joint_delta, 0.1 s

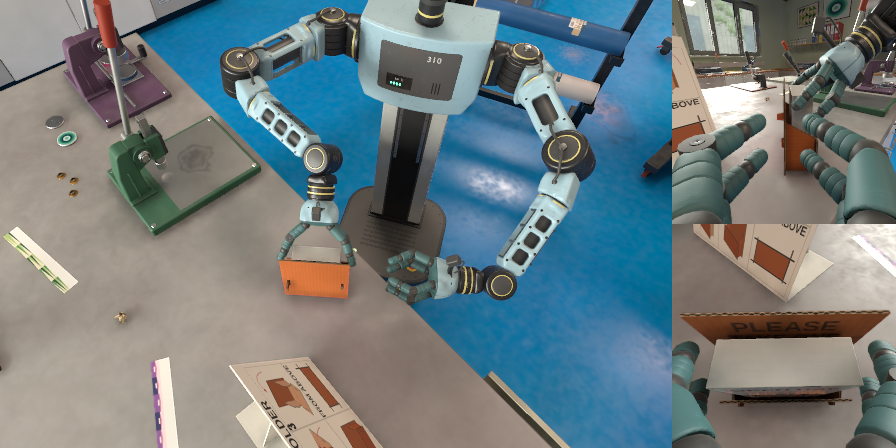R joints 94 39 -98 102 -131 57 -25, 626 -98 127, 72 16 -68, 21 -98 0, 112, tips 19 -78 124, 19 78 124, -19 77 124, -19 -77 124. L joints 92 33 -128 62 -138 -60 -39, 619 73 136, 22 -97 0, -97 -22 -2, 31, tips 19 23 131, 19 -23 131, -19 -23 131, -19 23 131. Torso joints 710. Base. Camera 1109 90 1060, -52 -16 -84, -30 96 1

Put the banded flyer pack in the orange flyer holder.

R503504501508501504501500t500502501i500499501m500500500r500500500 L500500500500500500500501t500500500i500500500m500500500r500500500 B500500500
